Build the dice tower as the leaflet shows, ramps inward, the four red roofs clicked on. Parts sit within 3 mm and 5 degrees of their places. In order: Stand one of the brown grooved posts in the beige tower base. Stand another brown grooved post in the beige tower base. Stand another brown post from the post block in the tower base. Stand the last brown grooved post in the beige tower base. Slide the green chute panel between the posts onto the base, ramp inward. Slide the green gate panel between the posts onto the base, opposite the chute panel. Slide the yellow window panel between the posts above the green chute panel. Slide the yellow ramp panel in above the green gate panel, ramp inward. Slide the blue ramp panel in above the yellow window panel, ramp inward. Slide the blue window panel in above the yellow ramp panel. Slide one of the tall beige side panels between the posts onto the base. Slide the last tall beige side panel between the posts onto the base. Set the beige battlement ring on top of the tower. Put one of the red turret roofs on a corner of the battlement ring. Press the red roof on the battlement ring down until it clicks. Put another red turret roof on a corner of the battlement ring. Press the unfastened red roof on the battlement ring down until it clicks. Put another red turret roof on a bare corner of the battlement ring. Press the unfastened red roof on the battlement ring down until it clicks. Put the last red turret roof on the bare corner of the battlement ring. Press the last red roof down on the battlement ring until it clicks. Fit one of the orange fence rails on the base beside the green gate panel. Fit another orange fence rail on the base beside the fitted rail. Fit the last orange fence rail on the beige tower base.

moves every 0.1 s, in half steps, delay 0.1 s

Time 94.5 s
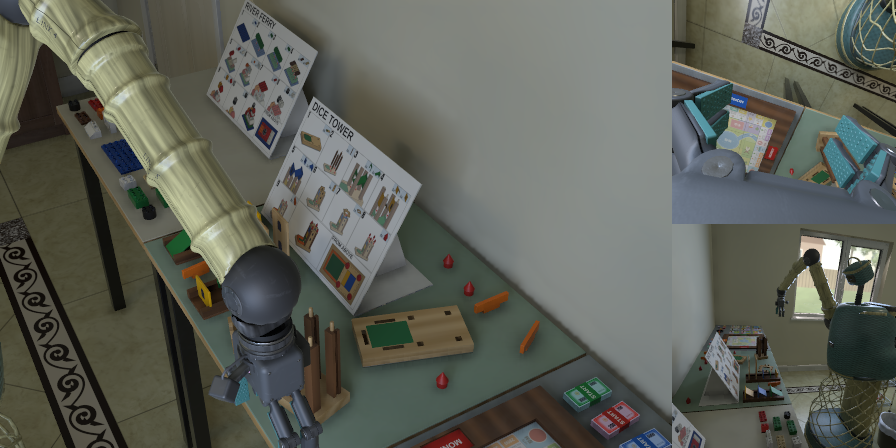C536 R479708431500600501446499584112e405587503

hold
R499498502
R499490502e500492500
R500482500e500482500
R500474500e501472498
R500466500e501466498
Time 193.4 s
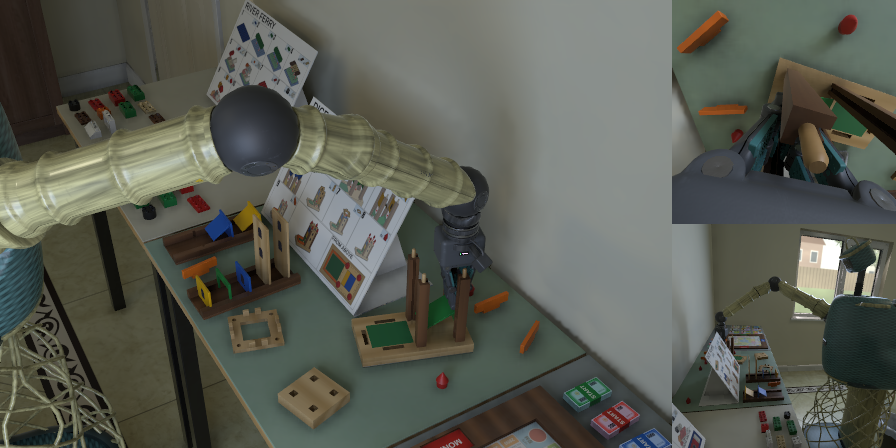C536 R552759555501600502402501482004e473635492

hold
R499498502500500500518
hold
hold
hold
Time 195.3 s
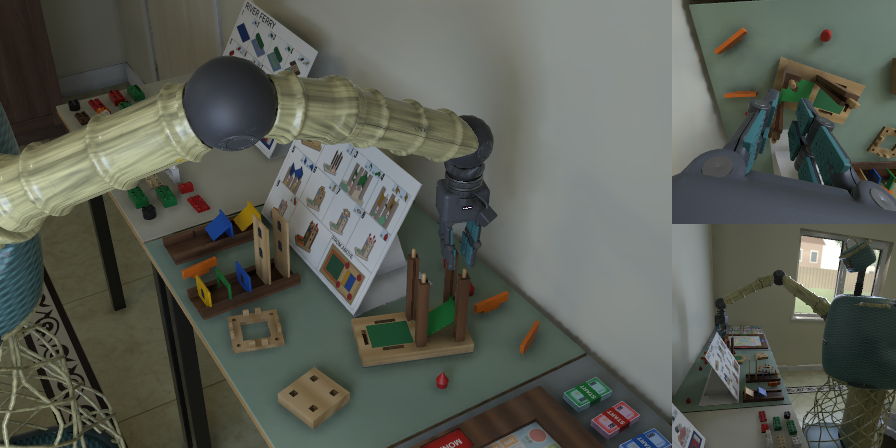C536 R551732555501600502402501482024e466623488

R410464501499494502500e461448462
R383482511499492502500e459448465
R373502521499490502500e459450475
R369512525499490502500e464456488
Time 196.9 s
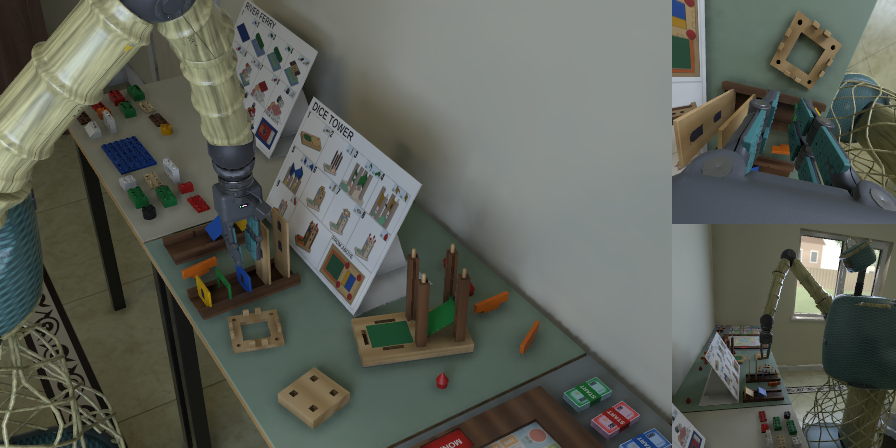C536 R449749578501600500411500454024e444590511

R440566538502494501500
R471556526502496501500
R491534513
hold
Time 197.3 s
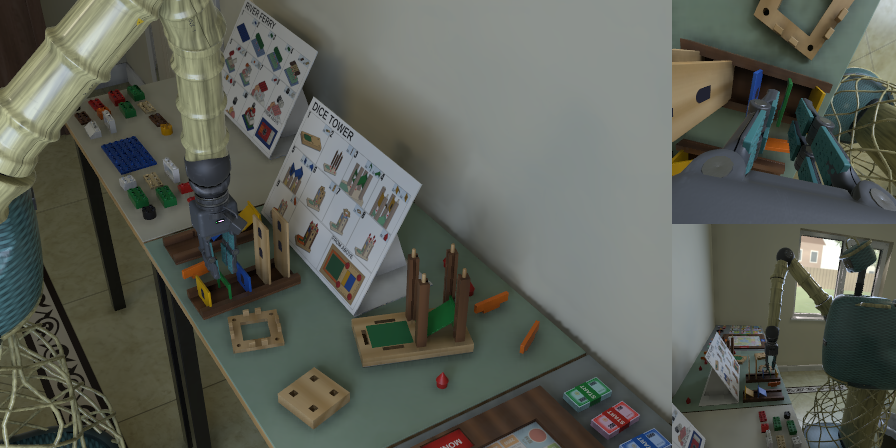C536 R438763585500600500413500450024e441593538

hold
hold
R502518501
R503534500499500502500
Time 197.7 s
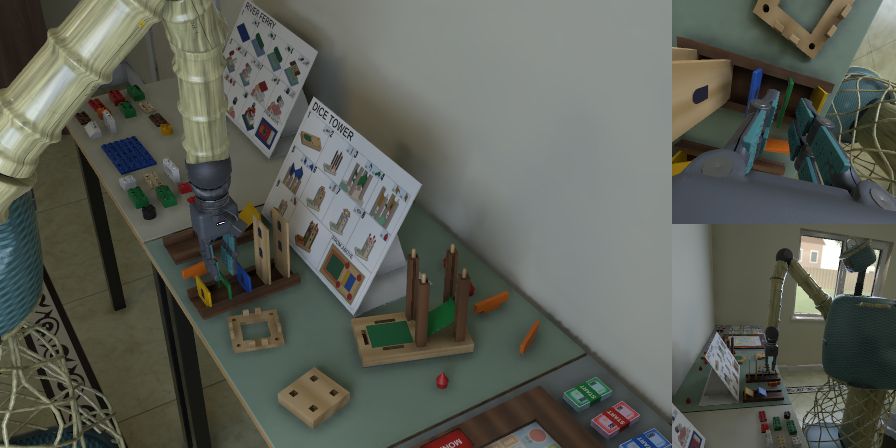C536 R438763585500600501413500450024e442594540

R501526498
hold
hold
hold
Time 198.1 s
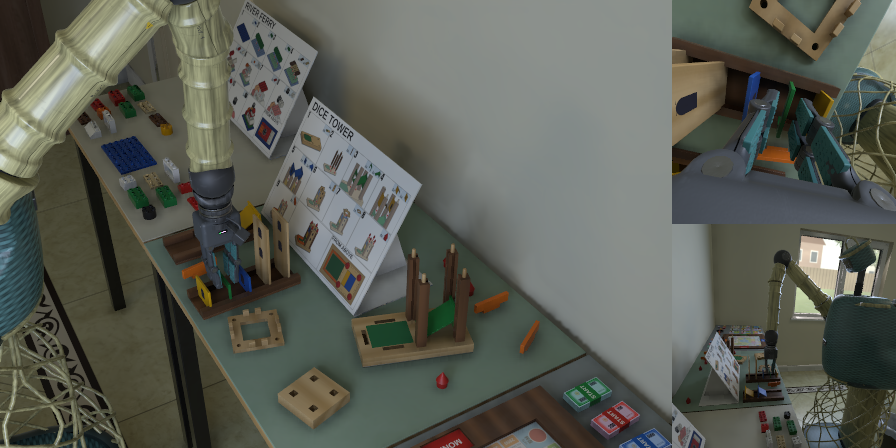C536 R439768585499600500413499450024e443597544

R499500502500500500476
hold
hold
hold
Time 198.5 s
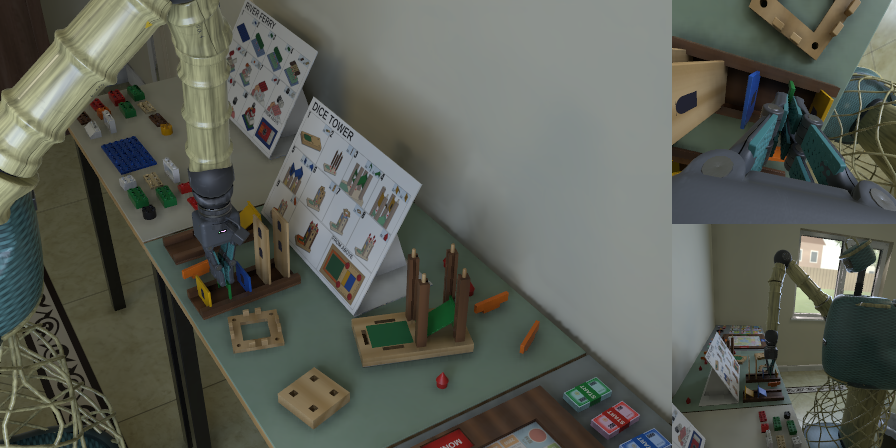C536 R438768585499600500413499450005e443597544

R500496500
R500476500
R504450498
R522428491500502500500e508474394
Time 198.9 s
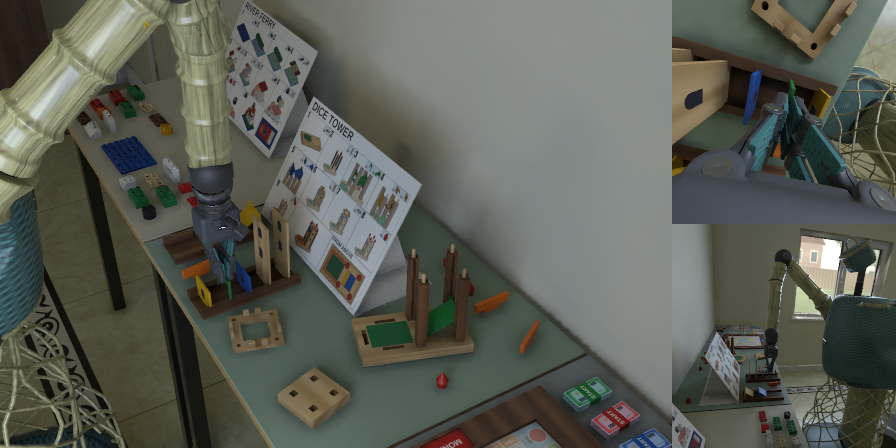C536 R439766585499600500413499450004e443596542

R547418483500506500500e513478368
R575422476500508500500e513490361
R593430469500510500500e513502368
R603438464500512500500e508508384
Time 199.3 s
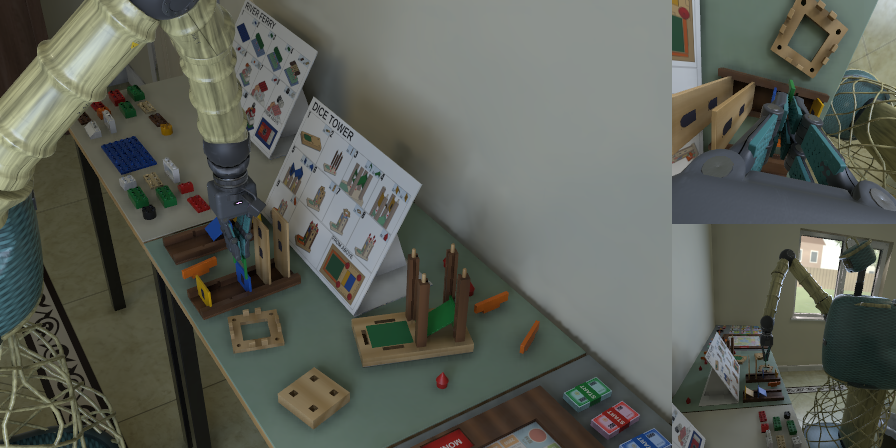C536 R451747581499600501411500454004e444591515

R609444464498512499500e506512405
R612448463498512499500
R612450463498512499500
R613454461500514497500
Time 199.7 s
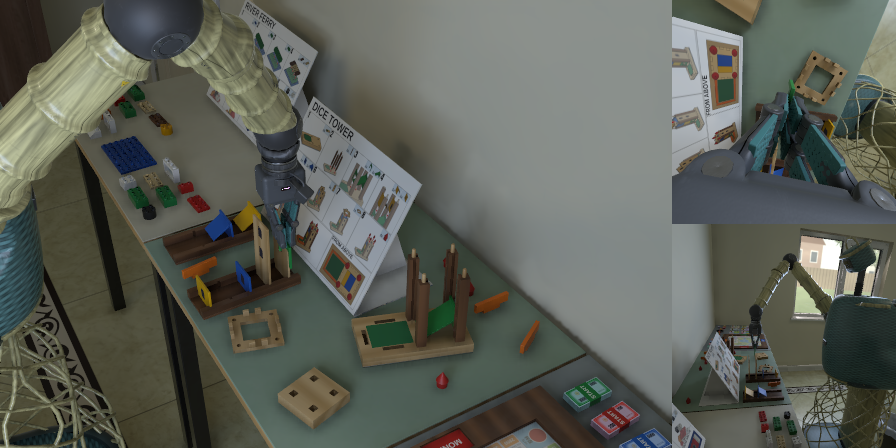C536 R475734573499600501407499462004e446594492

R614458463500514497500e507518453
R614460463498514499500e511524461
R616462461498514499500e513524472
R616464461500512497500
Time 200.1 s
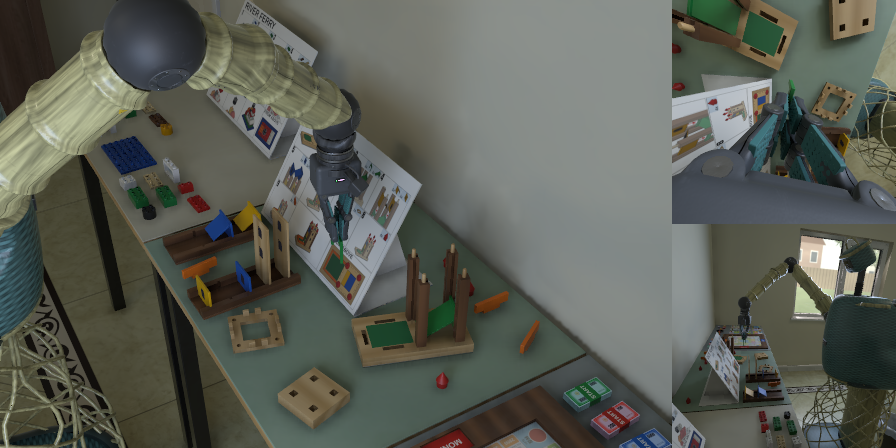C536 R500725564499600501404499472004e448599480

R616466461500512497500
R613472461500510497500
R605480466500508497500
R575496476498506499500
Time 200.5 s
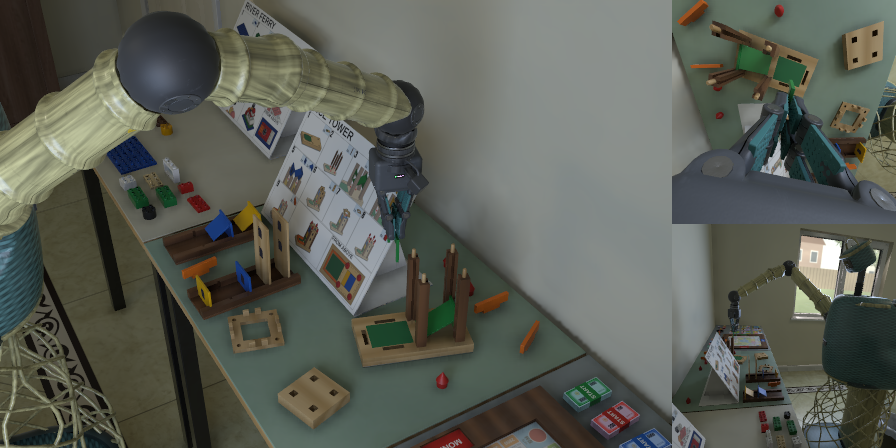C536 R525718555500600501402500480004e452604477

R543510489498504499500
R517510497
hold
hold
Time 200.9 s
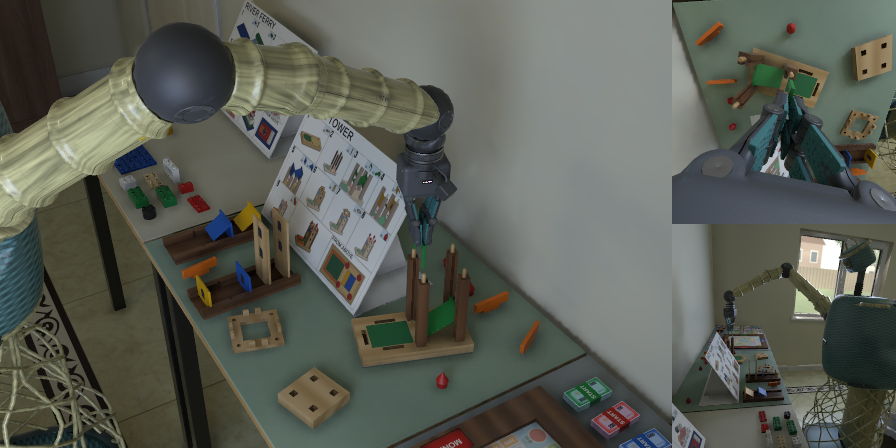C536 R534719552500600501401500483004e455608478

R500498500
hold
R499502502
R499504502
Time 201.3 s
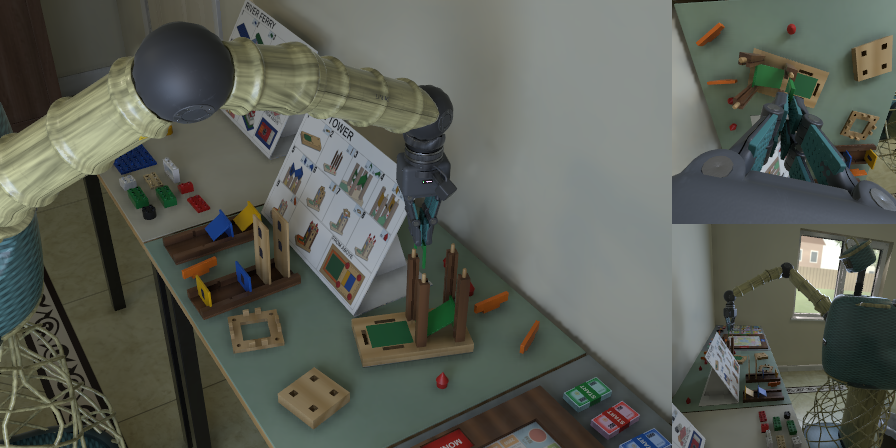C536 R534719552500600501401500483004e455608479

R499504502503500500500
R500506500
R500508500
R499508502e506510495
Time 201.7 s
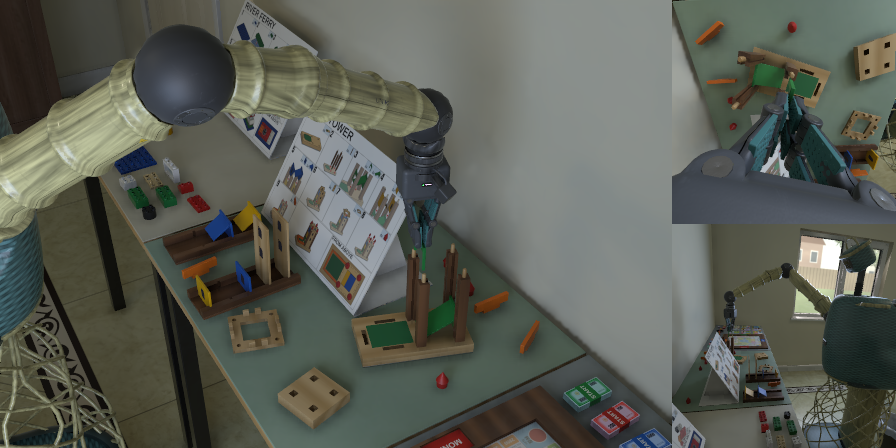C536 R534721552500600502401500483004e455609478

R499508502e505508496
R500508500
R500510500
R499510502
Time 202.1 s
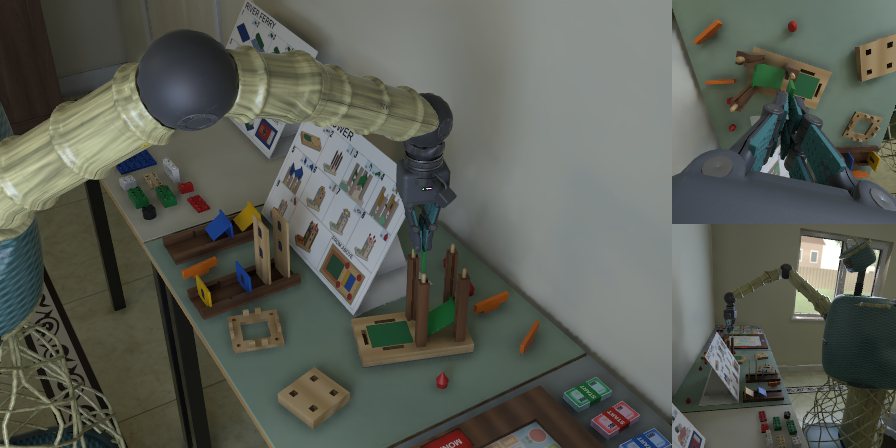C536 R534722552500600502401500483004e456610478

R499510502
R499508502
R498508499
R498508499
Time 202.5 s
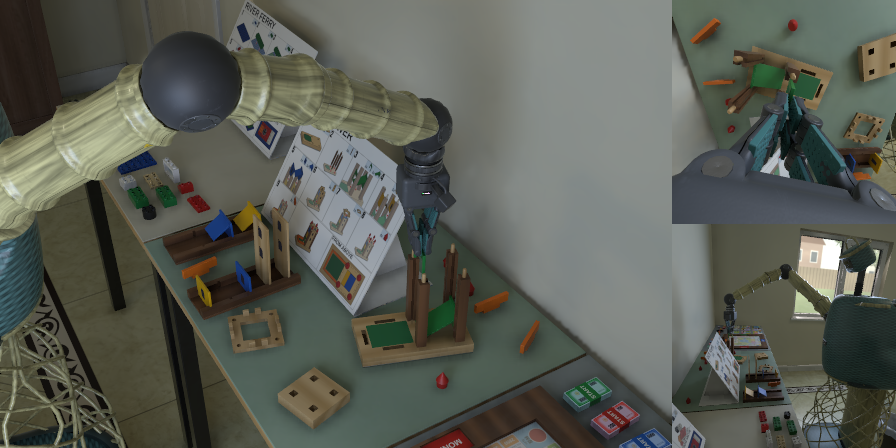C536 R534725553500600502401500483004e457611478

R499510502
R499510502
R500506500
hold
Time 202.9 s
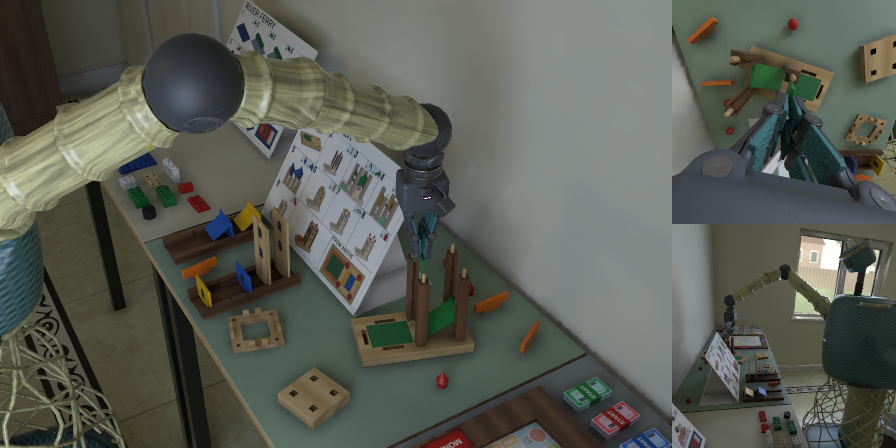C536 R534727553500600502401500483004e458612478

hold
hold
R499528502
R499558502
R500576500
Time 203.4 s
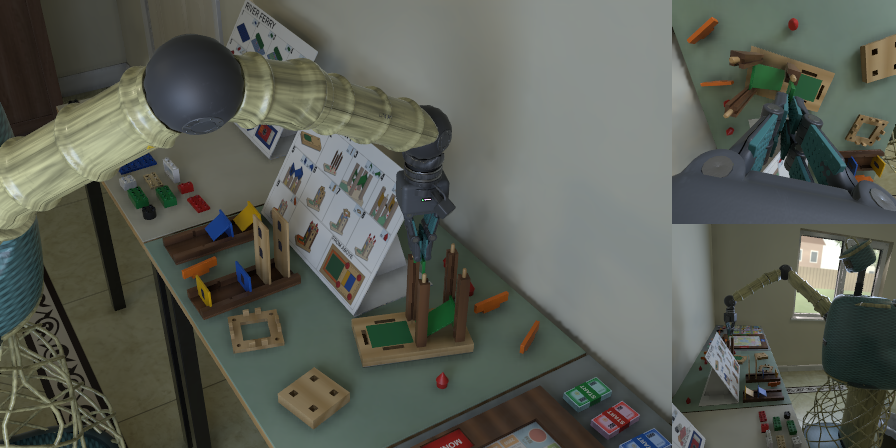C536 R534729552500600502401501483004e458613479

R502578501e526538512
R499580502e527542510
R497578500
R499568502
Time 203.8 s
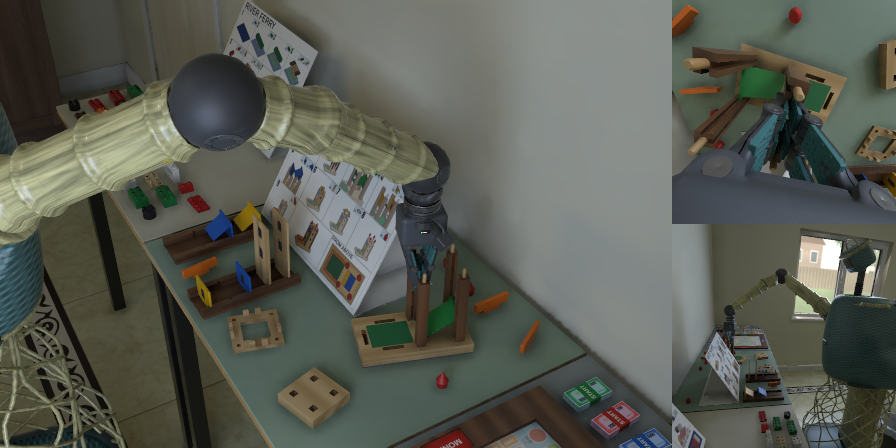C536 R534745553500600502401500483004e464621482

R499552502500500500500
R499528502
hold
hold
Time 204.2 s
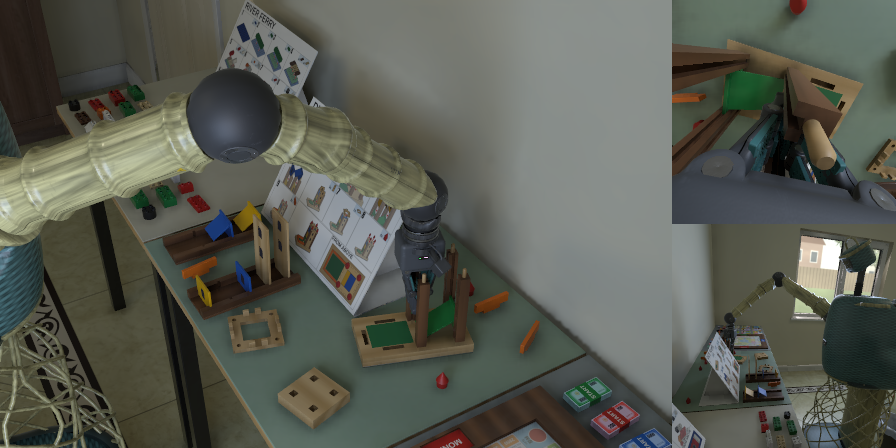C536 R534759553500600502401500483004e468626485

hold
hold
R500500500500500500518
hold
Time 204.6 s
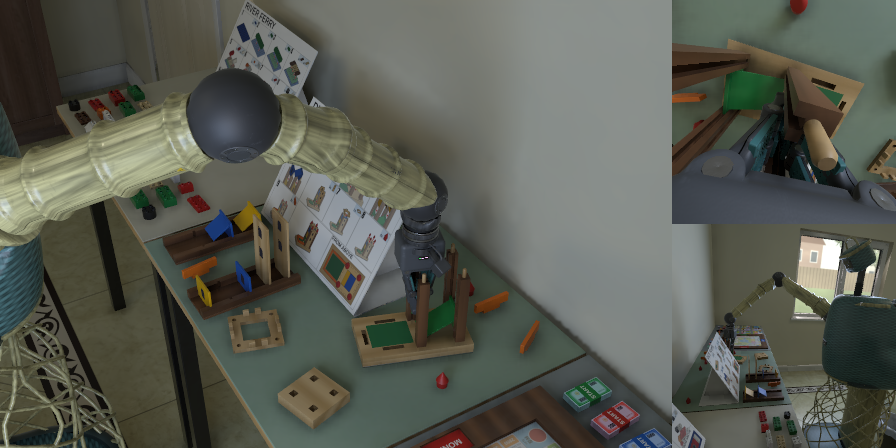C536 R534759553500600502401500483004e468626485

hold
hold
hold
hold
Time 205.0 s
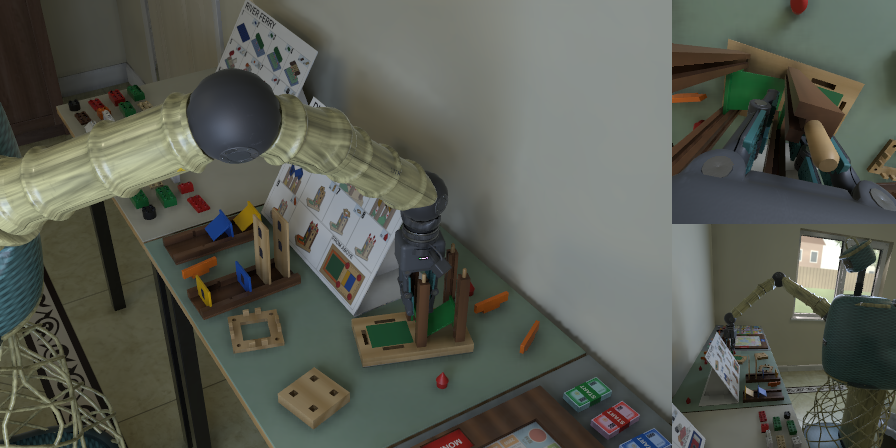C536 R534759553500600502401500483024e468626485

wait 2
R497474500
R497446500
R499418502
R499404502e473462475
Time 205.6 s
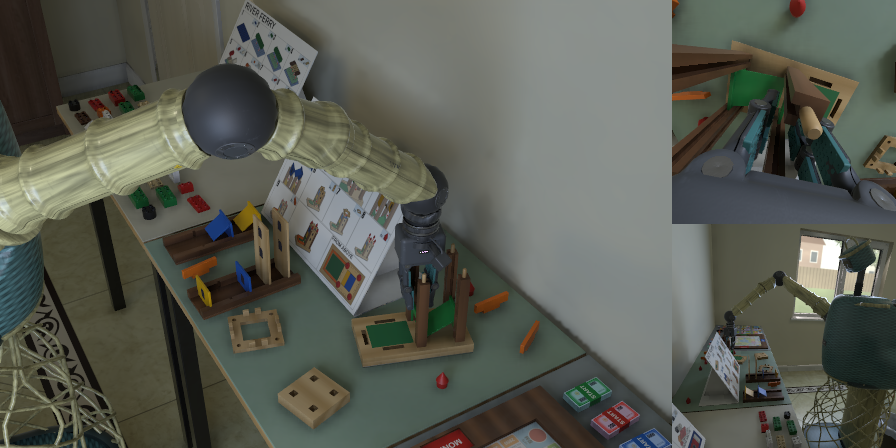C536 R534755553500600502401500483024e466623484

R500406500
R494422501
R475444507
R451466513499498502500
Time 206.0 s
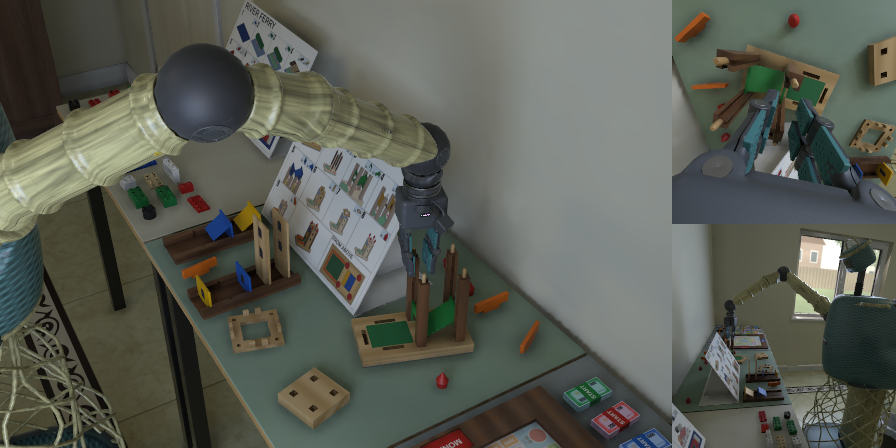C536 R534735552500600502401501483024e460614479

R422484522500494500500
R397498528500492500500e472462494
R385506532500490500500e473464500
R382512532499488502500e474466508
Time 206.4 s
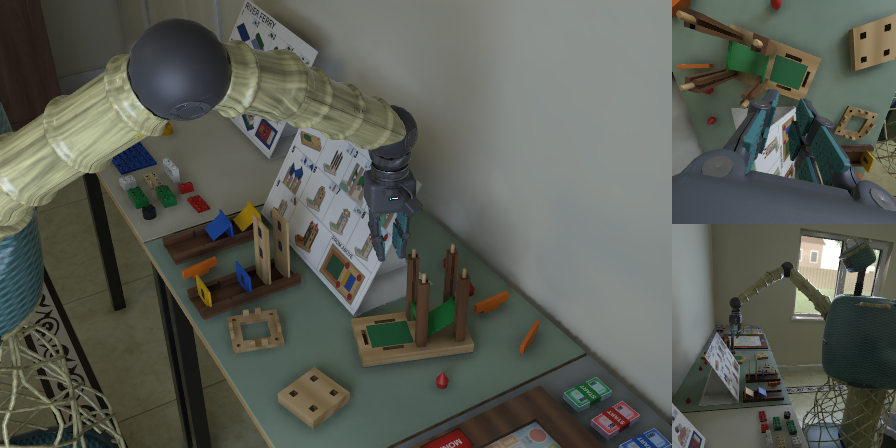C536 R517729557500600502402501479024e453606478

R383518531499488502500e478468516
R383520531499488502500e481470523
R383524531499488502500e483472530
R386526530500488500500
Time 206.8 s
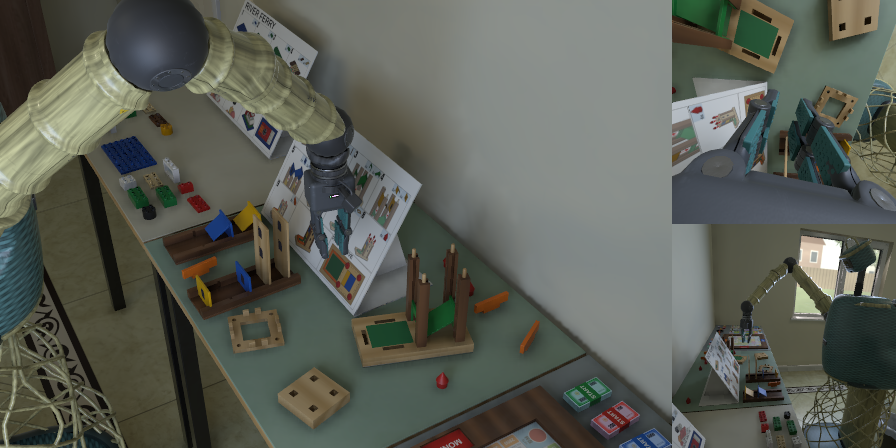C536 R495732563500600501404501472024e448598482

R386530530502488501500
R386532530500488503500
R389534530499488502500
R390538531500488500500e488480583
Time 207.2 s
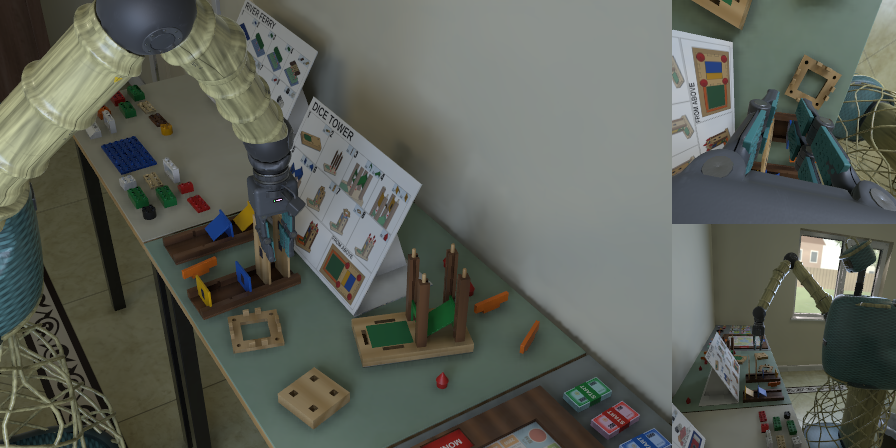C536 R466740570500600501408501462024e444592493

R390544531502488501500
R395550527500490503500
R404558526499490502500e484500630
R416566523500492500500e504524612
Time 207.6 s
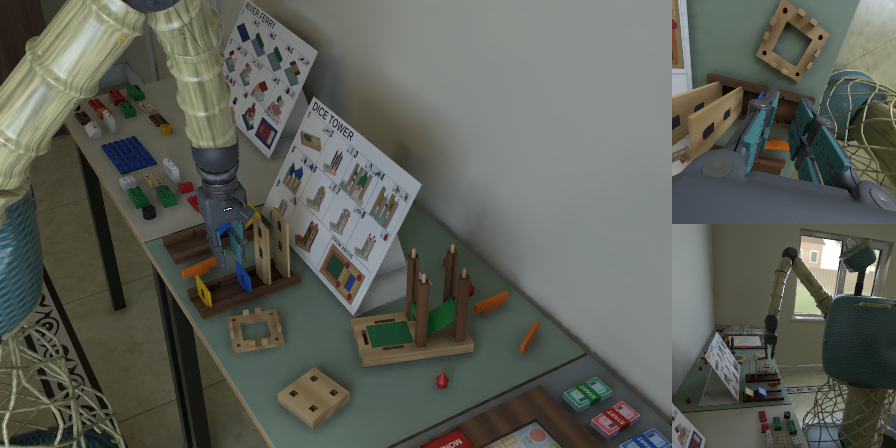C536 R442749576500600500411500454024e440587517

R445562514502494501500e513534584
R475550504e506526569
R492526501e502514538
R498508503
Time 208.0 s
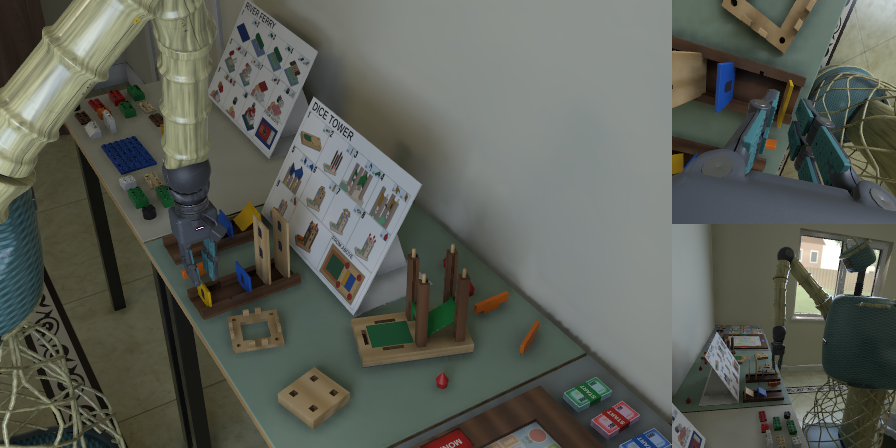C536 R429763579500600500413500450024e440592539

hold
hold
hold
hold
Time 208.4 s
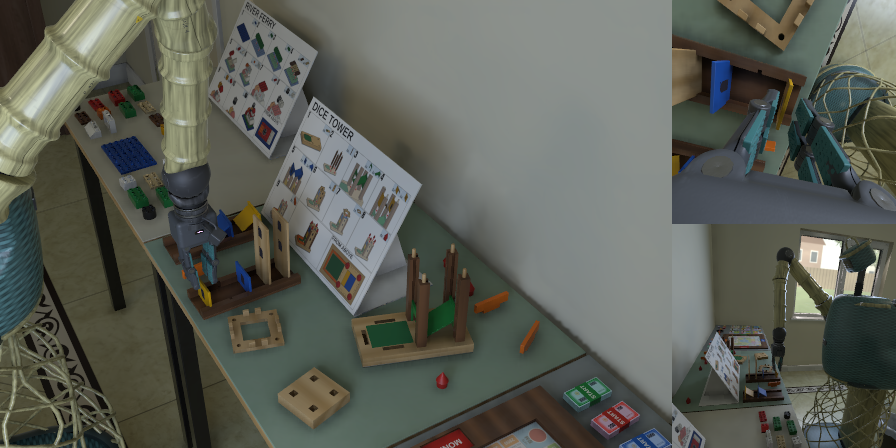C536 R429764579500600501413500450024e440593540

R500518500500500497500
R500536500
R499526502
hold
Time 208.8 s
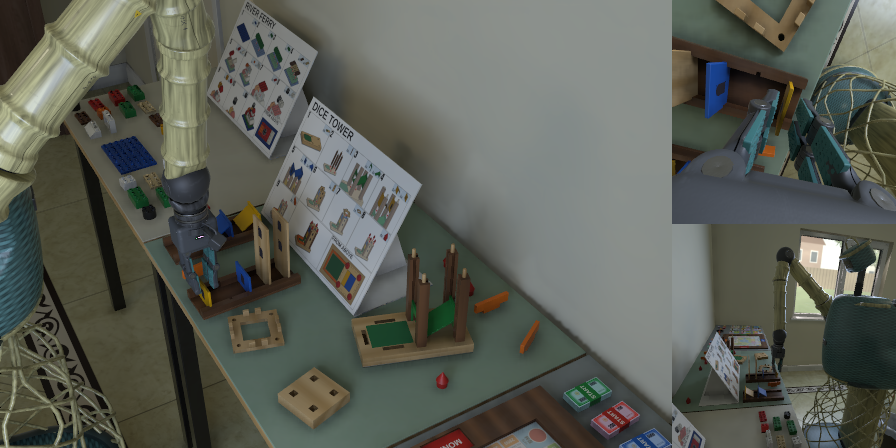C536 R429768579501600500413501450024e438594549

hold
hold
R500500503500500500476
hold
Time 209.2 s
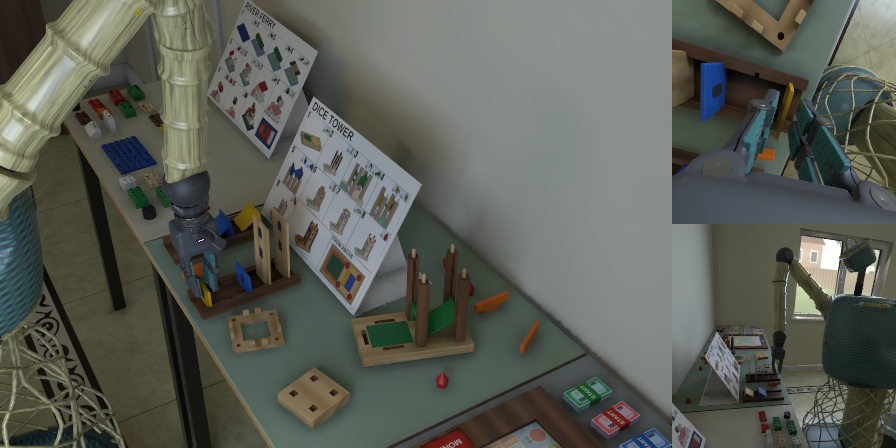C536 R429769579501600500413501450024e438595550

hold
hold
R500496500
R500474500
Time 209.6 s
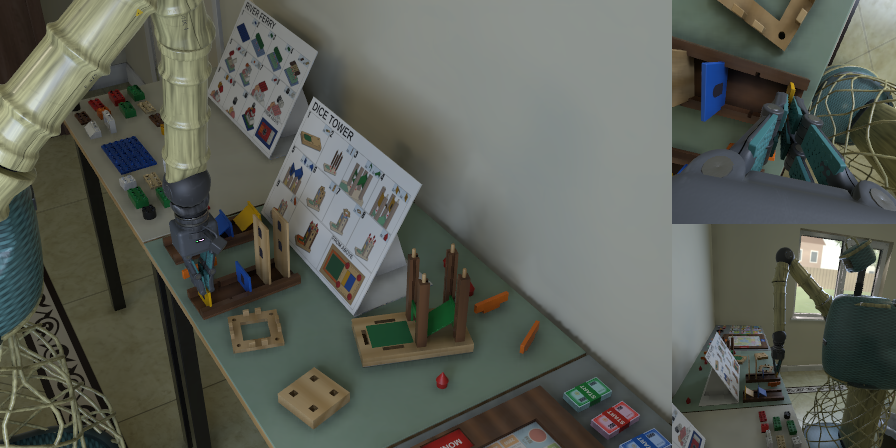C536 R429769579501600501413501450004e438595550

R503450500
R524432495e496462405
R549426491500504500500e498464384
R572428486500506500500e515482365
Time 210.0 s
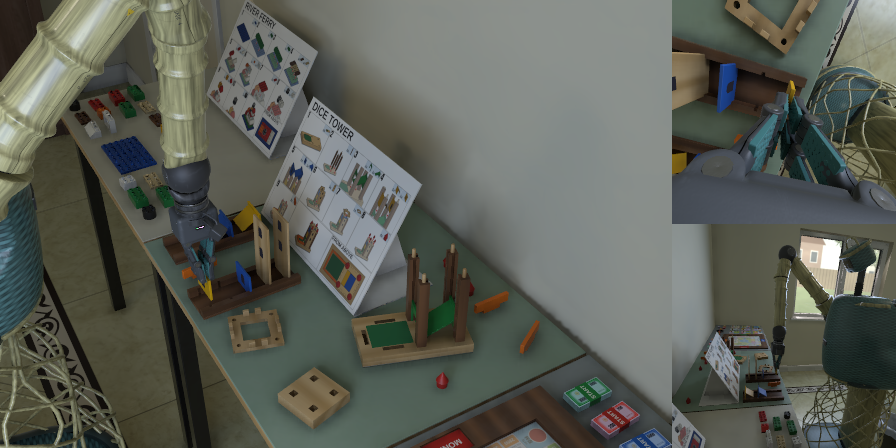C536 R431759579501600501413501450004e437589537

R591436480500508500500e524500359
R604442480500508500500e526514370
R611446480500508500500
R613448481498510499500
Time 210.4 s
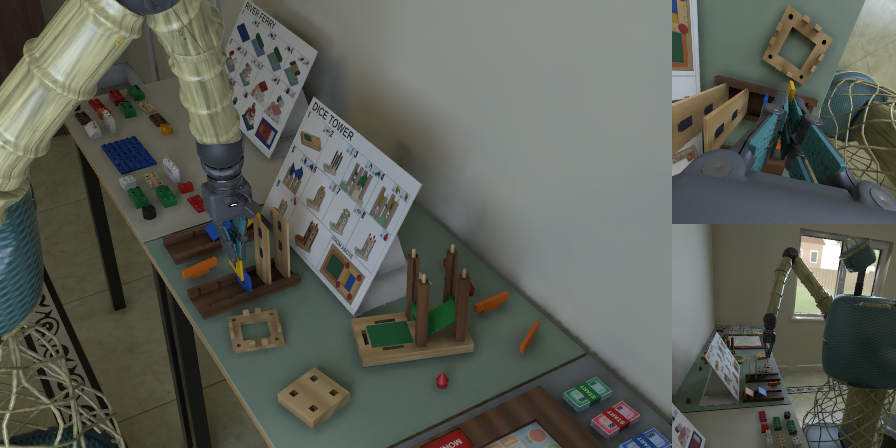C536 R447746575501600501411501454004e441588507

R614454480498512499500
R615456478498512499500
R618458478498510499500e514526451
R618462478498510499500e517528460
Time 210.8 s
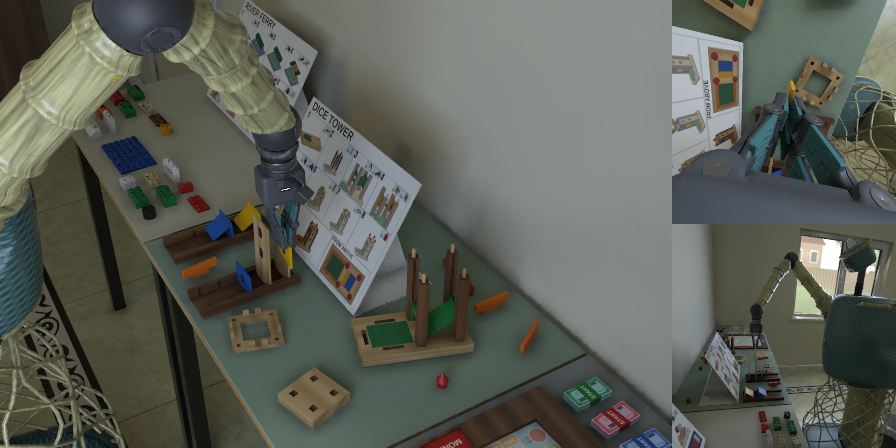C536 R472735571500600501408501461004e444592489

R617464479500512497500e517526473
R617464479500512497500
R617466479498510499500
R618468478500510500500
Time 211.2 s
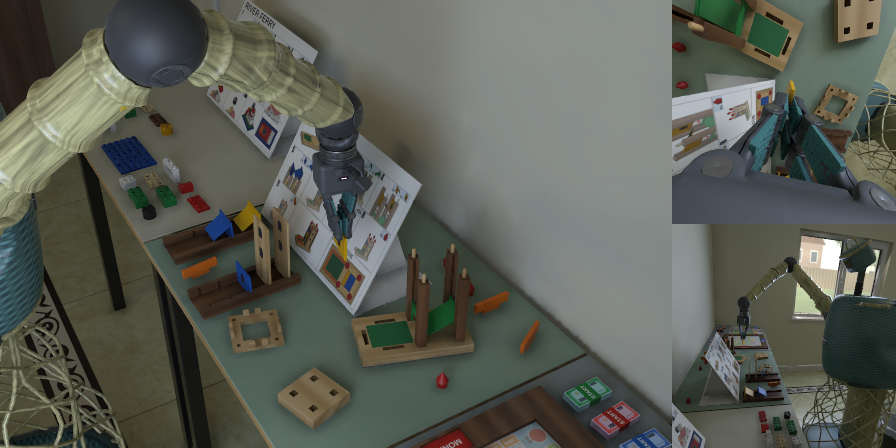C536 R498726566500600501405500469004e448599482

R620472479500510497500
R620474479500510497500e530536510
R619478481498510499500
R614486480498508499500
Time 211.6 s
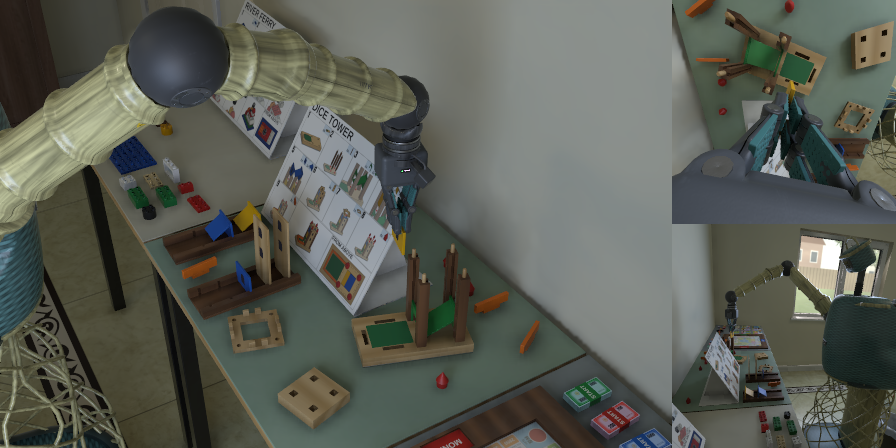C536 R528718560500600501403500477004e455606482

R605496483500506497500
R573510489500504497500
R539522494500502497500
R514518498500502497500
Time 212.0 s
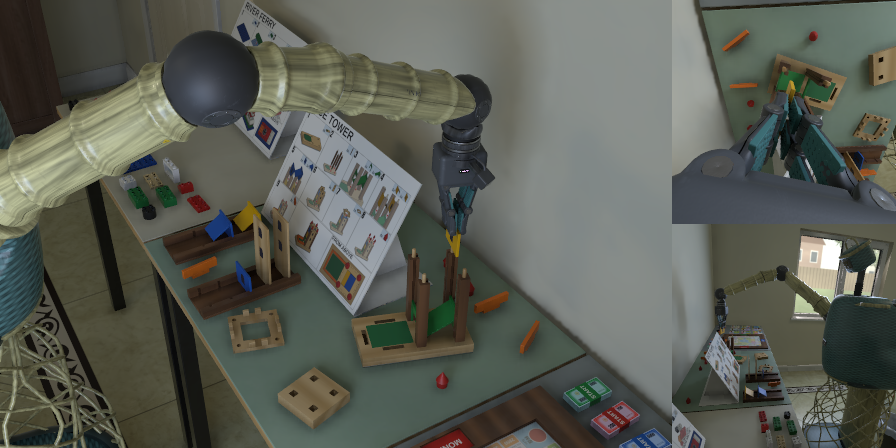C536 R550717556499600500402499482004e462615487

hold
R498498503
hold
R499500502
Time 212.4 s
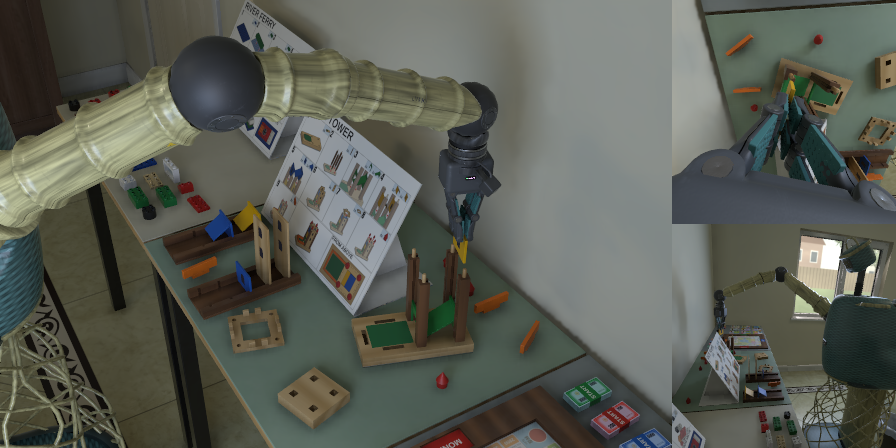C536 R552720555500600500401500483004e463617488

R499502502
R499504502
R499506502503498500500
R499506502
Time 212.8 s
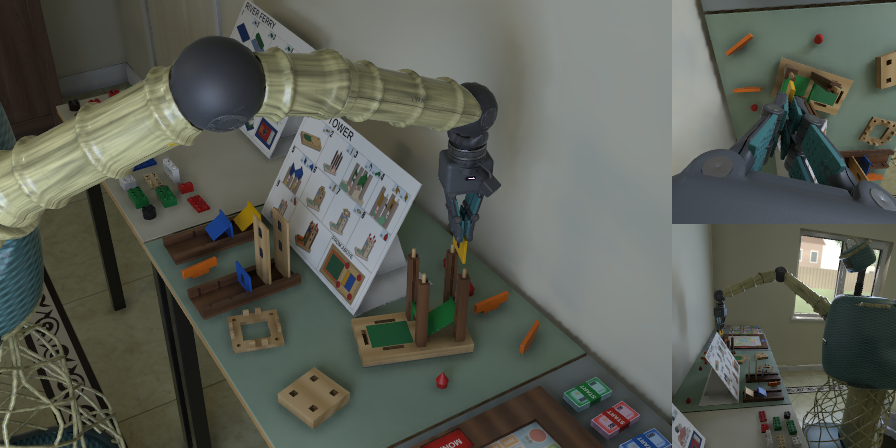C536 R552720556500600500401500483004e463617489

R499508502
R499508502
R499508502
R500508500
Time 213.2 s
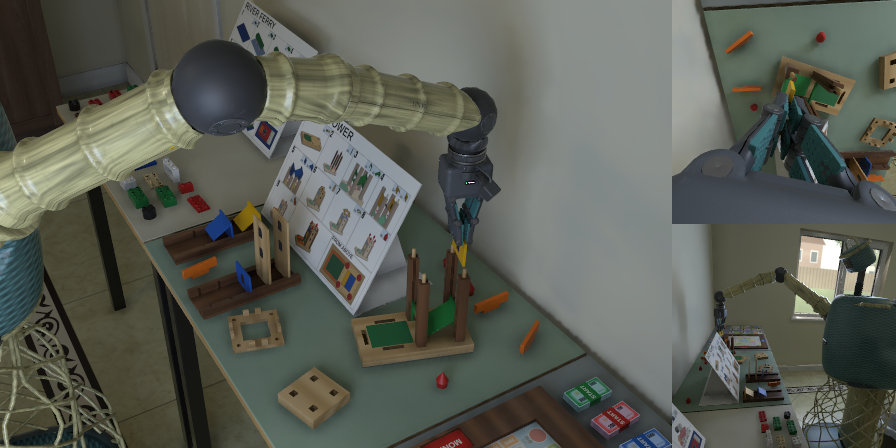C536 R552722556500600502402501482004e464618488

R500510500
R499510502
R499510502
R497508500
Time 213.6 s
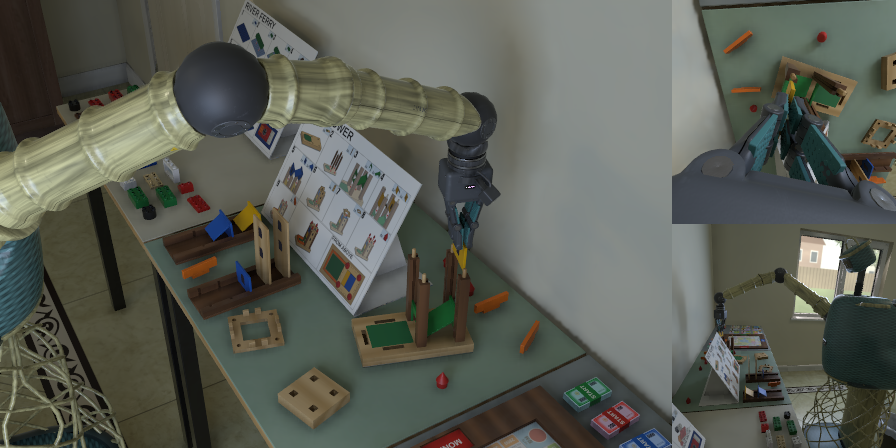C536 R552724556500600502402501482004e464619488

R498508499
R500510500e505510494
R500510500
R500508500
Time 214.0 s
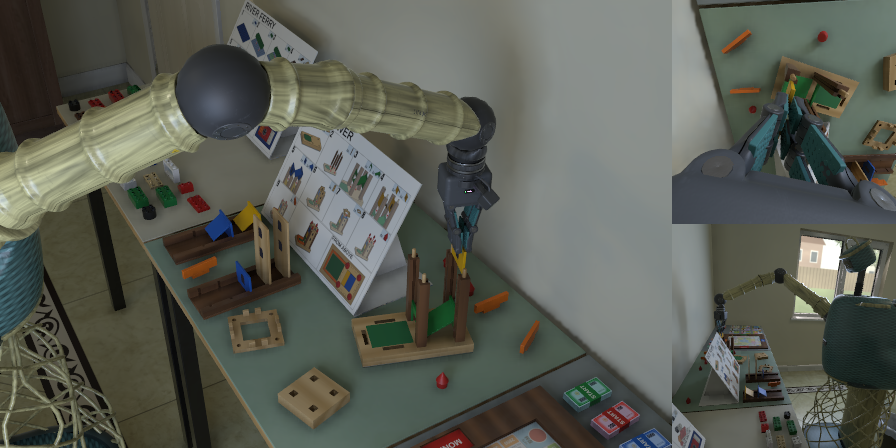C536 R552726556500600502402501482004e465620488

R499504502
hold
hold
hold
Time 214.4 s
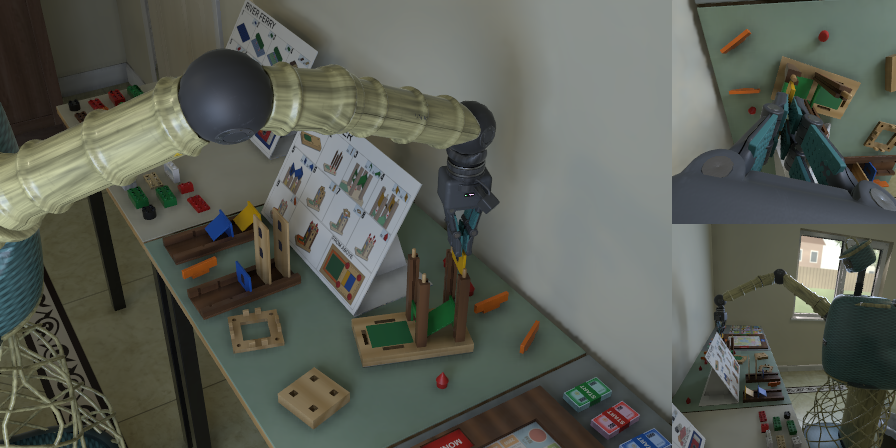C536 R552728556500600502402501482004e465621488

R500528500
R499558502
R499580502
R500582500
